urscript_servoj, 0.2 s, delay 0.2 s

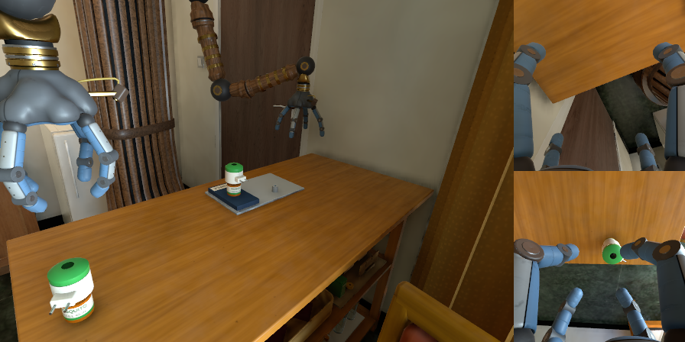R joints 95 55 -83 92 55 -96 58, 498 -698 231, 0 0 -100, 42 -91 0, 89, tips 0 -55 179, 55 0 178, 0 54 179, -54 0 179. L joints -2 11 11 103 -2 -113 81, 599 305 156, 0 0 -100, 0 -100 0, 195, tips 0 110 179, 110 0 179, 0 -110 179, -110 0 179. Torso joints 567. Base. Camera 953 -932 427, -39 85 -36, 90 43 4
servoj([1.6605, 0.9589, -1.4568, 1.6132, 0.9567, -1.6831, 1.0203]) # right
rq_move(138) # right
set_thumb([0.000, -0.055, 0.179]) # right
set_index([0.055, 0.000, 0.178]) # right
set_middle([0.000, 0.054, 0.179]) # right
set_ring([-0.054, 0.000, 0.179]) # right
servoj([-0.0369, 0.1919, 0.1889, 1.7909, -0.0390, -1.9784, 1.4059]) # left
rq_move(0) # left
set_thumb([0.000, 0.110, 0.179]) # left
set_index([0.110, 0.000, 0.179]) # left
set_middle([0.000, -0.110, 0.179]) # left
set_ring([-0.110, 0.000, 0.179]) # left
set_torso([0.567])
set_base([0.000, 0.000, 0.0000])

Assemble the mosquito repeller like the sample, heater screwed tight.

halt
